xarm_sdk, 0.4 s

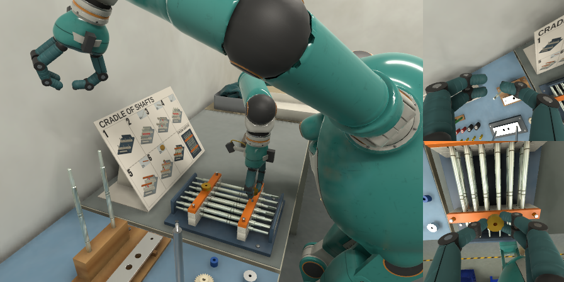R 284 169 101, 1 0 -100, -1 -100 0, 19, tips 0 -17 143, 12 18 145, -12 19 145. L 615 410 411, 51 10 -86, -43 -83 -35, 19, tips 0 18 129, 12 -17 131, -12 -17 130. Base. Camera 153 796 554, 34 -83 -43, -93 -38 1
right.set_servo_cartesian([284.4, 169.2, 101.2, 179.9, -0.7, -0.3])
right.set_gripper_position(127)
right.move_thumb(0.0, -17.3, 143.3)
right.move_index(11.5, 18.3, 145.5)
right.move_middle(-11.5, 18.8, 145.4)
left.set_servo_cartesian([615.3, 410.1, 410.6, -158.0, -22.4, -35.9])
left.set_gripper_position(125)
left.move_thumb(0.0, 18.4, 129.4)
left.move_index(11.5, -17.5, 130.6)
left.move_middle(-11.5, -16.9, 130.5)
base.move(0.0, 0.0, 0.0)

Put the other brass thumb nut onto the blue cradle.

right.set_servo_cartesian([284.8, 172.2, 91.8, 180.0, -0.7, -0.5])
right.set_gripper_position(26)
right.move_thumb(0.0, 8.8, 130.7)
right.move_index(11.5, -5.1, 134.9)
right.move_middle(-11.5, -6.0, 134.4)
left.set_servo_cartesian([615.3, 410.2, 410.7, -158.0, -22.4, -35.9])
left.set_gripper_position(126)
left.move_thumb(0.0, 18.6, 129.5)
left.move_index(11.5, -17.6, 130.5)
left.move_middle(-11.5, -17.1, 130.5)
base.move(0.0, -0.1, 0.0)
